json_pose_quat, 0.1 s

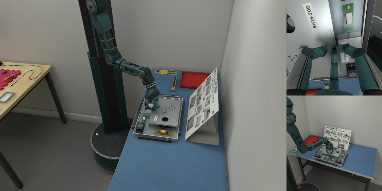R 423 208 71, 0 0 -100, -94 -35 0, 14, tips 0 -15 152, 13 7 152, -14 8 152. Base. Camera 1478 -144 1043, -76 21 -62, 30 95 -5
{"arm": {"position": [0.423, 0.208, 0.071], "rotation": [0.001, -0.821, 0.570, -0.001], "gripper": 0.014, "thumb": [0.000, -0.015, 0.152], "index": [0.013, 0.007, 0.152], "middle": [-0.014, 0.008, 0.152]}, "base": [0.000, 0.000, 0.000]}

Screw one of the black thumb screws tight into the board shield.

{"arm": {"position": [0.422, 0.207, 0.070], "rotation": [-0.001, -0.749, 0.663, 0.001], "gripper": 0.000, "thumb": [0.000, -0.010, 0.150], "index": [0.007, 0.004, 0.150], "middle": [-0.008, 0.004, 0.150]}}
